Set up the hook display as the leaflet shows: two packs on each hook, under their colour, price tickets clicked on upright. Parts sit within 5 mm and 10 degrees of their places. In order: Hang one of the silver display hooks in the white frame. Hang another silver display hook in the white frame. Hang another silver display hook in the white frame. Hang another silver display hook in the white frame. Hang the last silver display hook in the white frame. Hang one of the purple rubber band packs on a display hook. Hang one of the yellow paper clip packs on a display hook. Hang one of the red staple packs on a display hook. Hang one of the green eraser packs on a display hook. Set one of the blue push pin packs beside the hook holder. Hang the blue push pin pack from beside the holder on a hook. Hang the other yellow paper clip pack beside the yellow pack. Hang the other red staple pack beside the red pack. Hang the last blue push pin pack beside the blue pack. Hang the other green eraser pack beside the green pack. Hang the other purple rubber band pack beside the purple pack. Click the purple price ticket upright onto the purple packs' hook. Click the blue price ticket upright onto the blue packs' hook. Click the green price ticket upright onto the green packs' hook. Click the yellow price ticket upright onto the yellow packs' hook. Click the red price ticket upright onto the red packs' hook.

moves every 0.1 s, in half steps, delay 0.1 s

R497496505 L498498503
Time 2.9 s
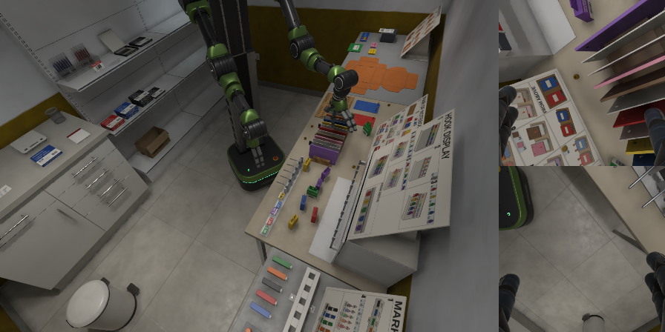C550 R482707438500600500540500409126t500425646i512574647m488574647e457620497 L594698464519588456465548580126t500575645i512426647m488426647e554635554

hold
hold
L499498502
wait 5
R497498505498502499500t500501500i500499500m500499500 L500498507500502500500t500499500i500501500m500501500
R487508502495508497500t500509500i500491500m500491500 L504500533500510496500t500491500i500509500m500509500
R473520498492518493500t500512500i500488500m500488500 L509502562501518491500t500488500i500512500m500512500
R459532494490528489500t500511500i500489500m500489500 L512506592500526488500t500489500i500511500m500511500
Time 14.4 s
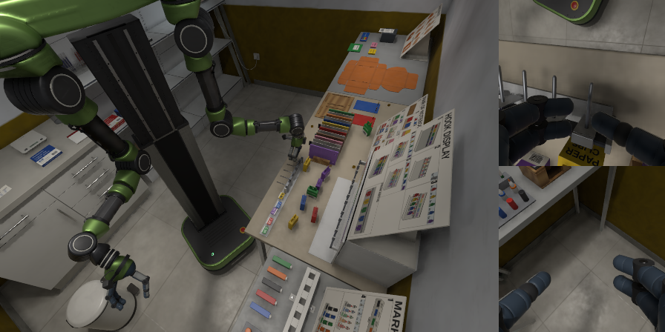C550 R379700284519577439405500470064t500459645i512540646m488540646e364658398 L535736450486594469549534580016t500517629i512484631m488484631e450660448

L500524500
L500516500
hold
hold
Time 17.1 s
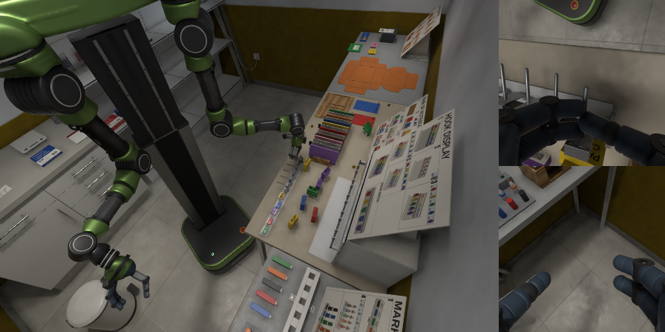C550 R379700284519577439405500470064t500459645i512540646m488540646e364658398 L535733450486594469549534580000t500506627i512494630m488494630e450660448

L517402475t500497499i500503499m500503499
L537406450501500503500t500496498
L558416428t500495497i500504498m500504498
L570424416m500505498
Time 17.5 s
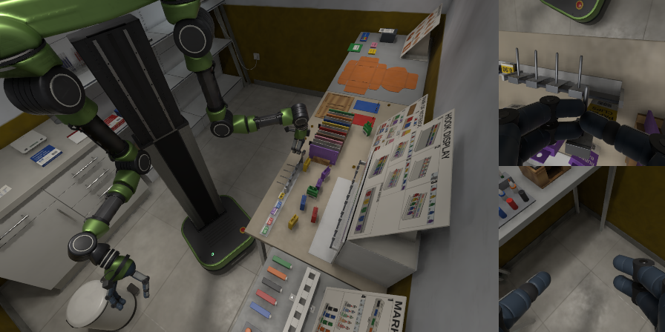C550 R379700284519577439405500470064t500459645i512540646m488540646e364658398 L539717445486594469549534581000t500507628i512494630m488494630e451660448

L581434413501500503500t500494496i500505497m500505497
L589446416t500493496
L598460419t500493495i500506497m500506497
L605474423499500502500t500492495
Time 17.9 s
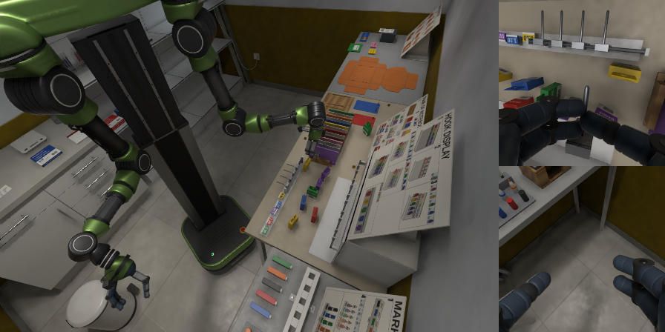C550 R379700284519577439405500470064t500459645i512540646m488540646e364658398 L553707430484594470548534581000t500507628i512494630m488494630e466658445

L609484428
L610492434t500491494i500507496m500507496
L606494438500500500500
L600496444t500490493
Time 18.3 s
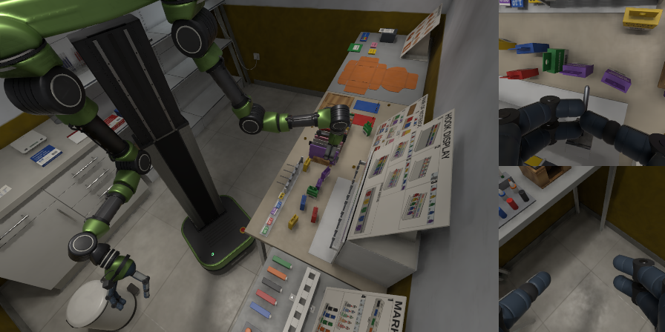C550 R379700284519577439405500470064t500459645i512540646m488540646e364658398 L571704418483594470548534581000t500507629i512494630m488494630e486652440

L584496450
L565496462t500489492i500508495m500508495
L541496475
L520496486t500488491i500509495m500509495
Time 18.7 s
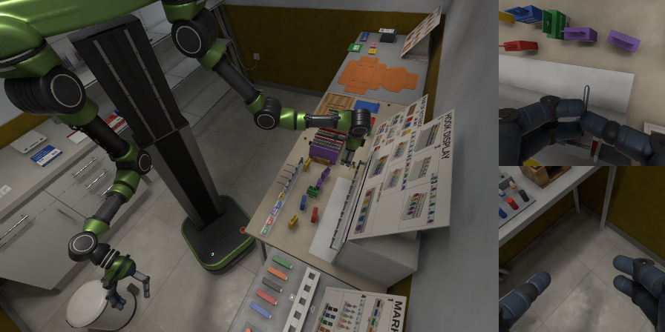C550 R379700284519577439405499470064t500459645i512540646m488540646e364658398 L586704410483594470548534581000t500507629i512494630m488494630e502642434

hold
Lt500487490i500510494m500510494
hold
Lt500486489
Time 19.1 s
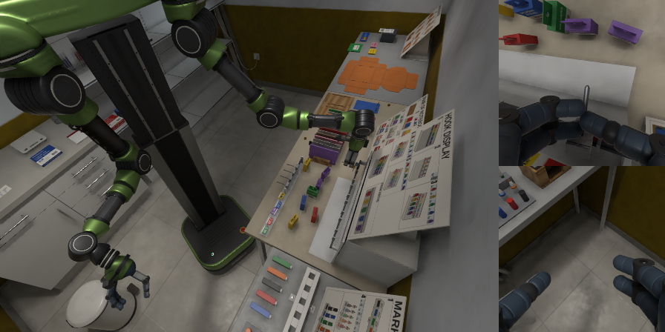C550 R379700284519577439405500470064t500459645i512540646m488540646e364658398 L587704408483594470548534581000t500507628i512494630m488494630e505640433

L499498502
L500498500504500498500t500485488i500511493m500511493
L503498499508498495500
L505498496510498495500
L505498496510498495500t500484486i500512492m500512492
L506498494510498495500
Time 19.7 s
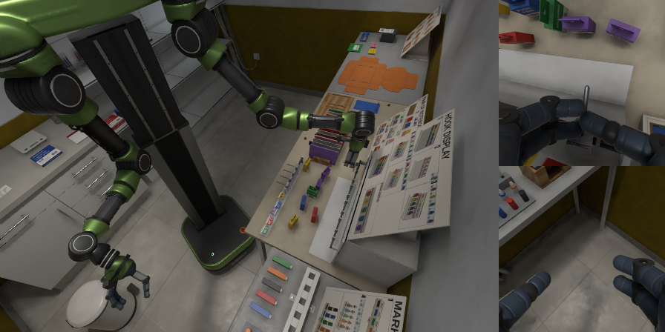C550 R379700284519577439405499470064t500459645i512540646m488540646e364658398 L588704408485595473548531582000t500507628i512494630m488494630e505640432

L505498496510498495500
L505500496510498495500
L504504498509498496500
L501510498
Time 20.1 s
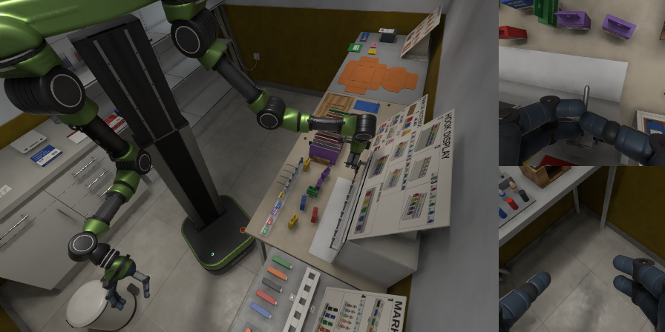C550 R379700284519577439405499470064t500459645i512540646m488540646e364658398 L590705407488597479548524584000t500507628i512494630m488494630e505639430

L500512500
L498516499501500498500
L498518499
L497520501
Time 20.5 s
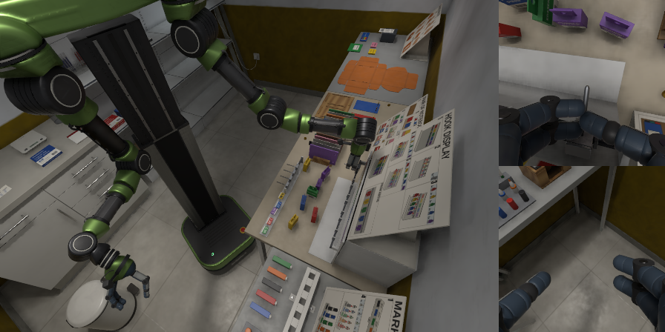C550 R379700284519577439405500470064t500459645i512540646m488540646e364658398 L590707407489598481547522585000t500507628i512494630m488494630e506638429

L497518501
L499512502
hold
hold
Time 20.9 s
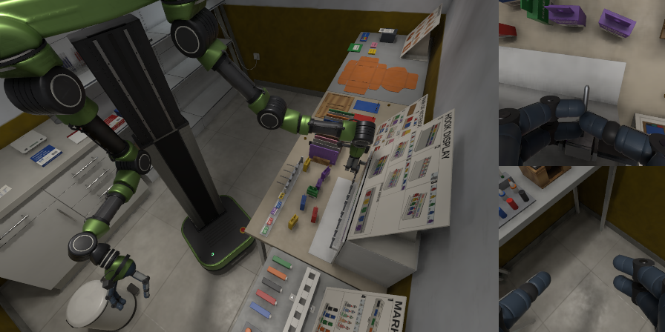C550 R379700284519577439405500470064t500459645i512540646m488540646e364658398 L590710407490598482548521585000t500506628i512494630m488494630e506638429

hold
hold
Lt500491494i500507497m500507497
Lt500500501i500501500m500501500
Lt500502500i500499500m500499500
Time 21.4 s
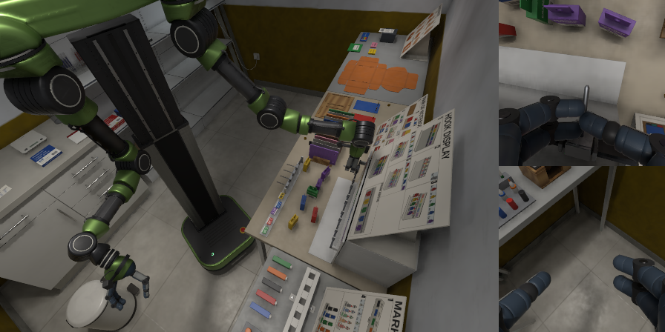C550 R379700284519577439405500470064t500459645i512540646m488540646e364658398 L590710407490598481548521585000t500506628i512494630m488494630e506638429

Lt500503500i500497500m500497500
Lt500505500i500495500m500496500
Lt500509501i500491500m500491500
Lt500510501m500493500
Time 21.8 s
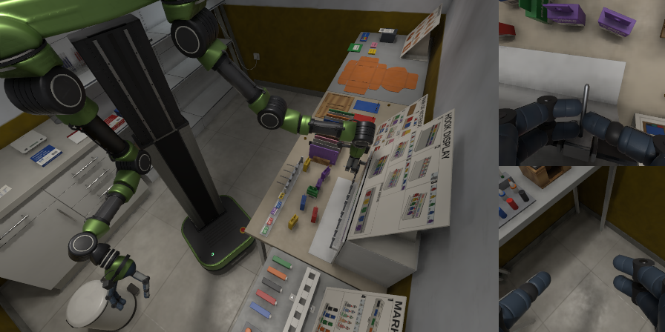C550 R379700284519577439405499470064t500459645i512540646m488540646e364658398 L590710407490598482548521585002t500510628i512491631m488491630e506638429

Lt500506501
hold
hold
L495492501
L491478504
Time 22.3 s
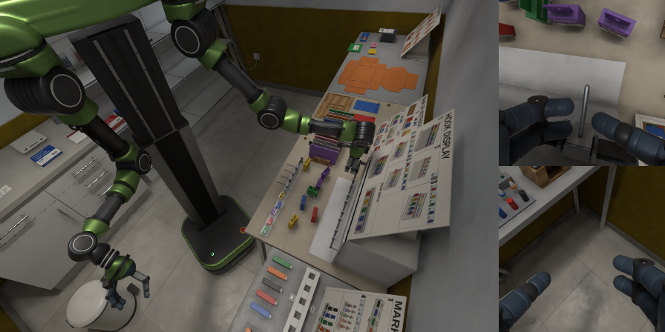C550 R379700284519577439405500470064t500459645i512540646m488540646e364658398 L590710407490598482548521585016t500517629i512484631m488485630e506638429

L480468509
L465462519
L441468532
L418476546
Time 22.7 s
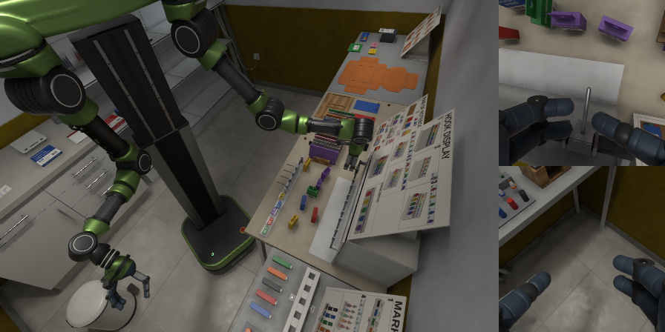C550 R379700284519577439405499470064t500459645i512540646m488540646e364658398 L588706409490598482548521585016t500518629i512484631m488485630e503641430

L398490557497500501500
L389502564496500502500
L384514563493502503500
L384520563493502503500
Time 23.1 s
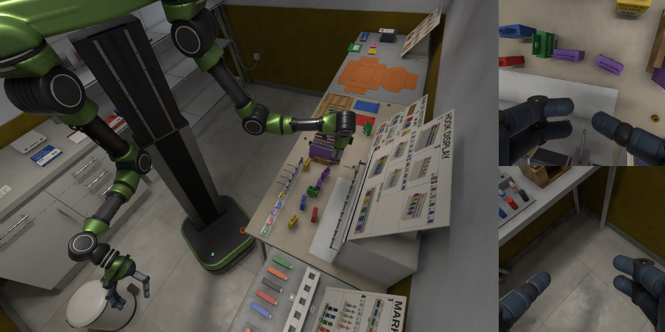C550 R379700284519577439405499470064t500459645i512540646m488540646e364658398 L573704417490598481548522585016t500518629i512484631m488485630e487651437

L385526562493502503500
L388532561493502503500
L395540558492502502500
L401552555492502502500
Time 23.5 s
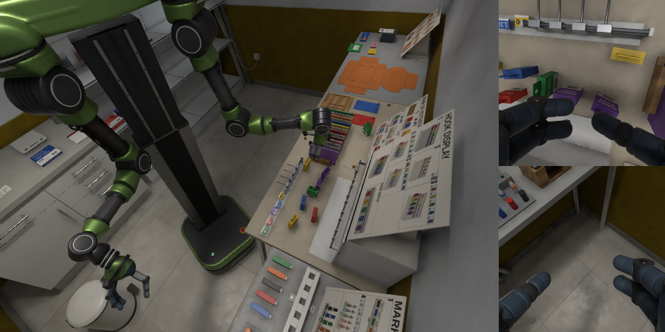C550 R379700284519577439405500470064t500459645i512540646m488540646e364658398 L554708428489597477548526584016t500518629i512484631m488485630e468658444

L410562548492500502500
L420574543493500503500
L432580538493500503500
L444582531495502501500
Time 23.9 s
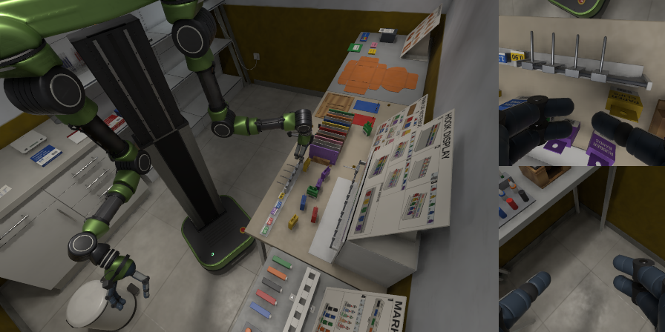C550 R379700284519577439405500470064t500459645i512540646m488540646e364658398 L538718436487595472548530582016t500518629i512484631m488485630e452660447

L457572525495502501500
L467558520
L478538513
hold
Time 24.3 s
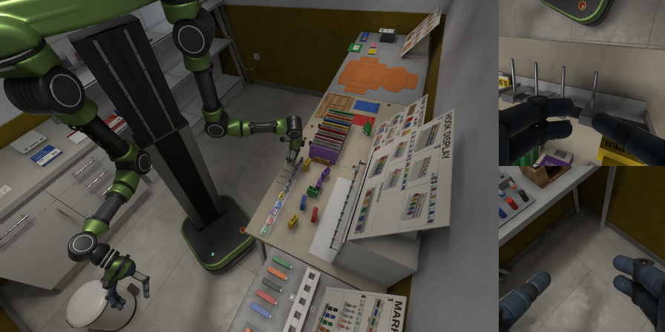C550 R379700284519577439405500470064t500459645i512540646m488540646e364658398 L530731441485594469549534581016t500517629i512484631m488485630e445660448

L493508503
hold
hold
hold
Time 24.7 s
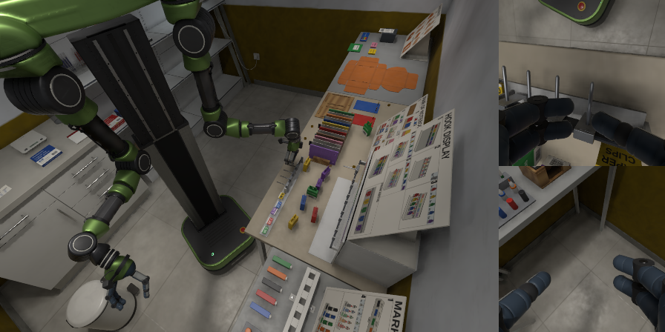C550 R379700284519577439405500470064t500459645i512540646m488540646e364658398 L529733442486594469549534581016t500517629i512484631m488485630e444659448

L503514499
L505528496497498501500
L505534496
L504530498
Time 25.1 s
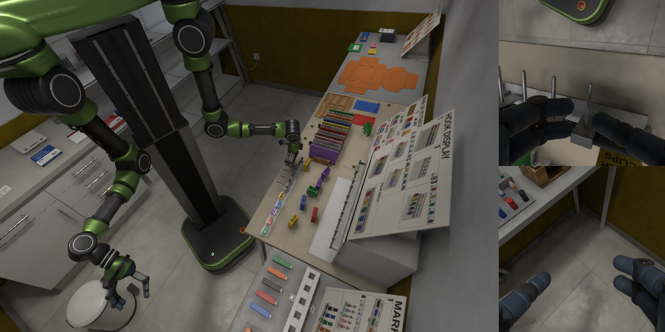C550 R379700284519577439405500470064t500459645i512540646m488540646e364658398 L529736441485594469548534581016t500517629i512484631m488485630e444660448

L502522501
L500516500
L499510502
L497504501
